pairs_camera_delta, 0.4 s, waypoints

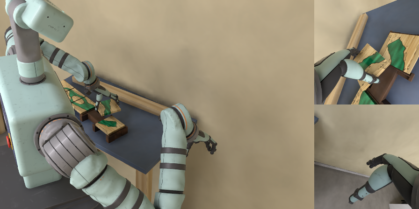R 125 155 1205, -4 81 59, 90 -22 38, 81, tips 13 -10 103, 18 89 104, 3 90 105. L -243 12 1686, -20 83 51, -88 7 -46, 81, tips 18 -16 108, 18 -113 87, 4 -113 90. Base. Camera 1081, 4 -81 -59

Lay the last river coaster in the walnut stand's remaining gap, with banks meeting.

R: position x=+0 y=+0 z=+0 rotation rx=+0.1 ry=+0.0 rz=+0.0 | L: position x=-42 y=+21 z=-14 rotation rx=+0.5 ry=-12.1 rz=-8.5 grip=-11 thumb thumb_x=+0 thumb_y=-10 thumb_z=-1 index index_x=+0 index_y=+4 index_z=+3 middle middle_x=+0 middle_y=+2 middle_z=+0 | base forward=+0 left=+0 turn_left=+0.0
